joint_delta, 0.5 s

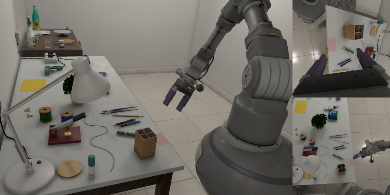R joints 71 52 19 112 25 31 -50, 346 -277 938, 30 39 -87, 43 76 49, 94. Torso joints 250. Camera 104 690 1438, 33 -84 -43, -91 -40 9

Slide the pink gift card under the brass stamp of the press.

R563709561410572454462500
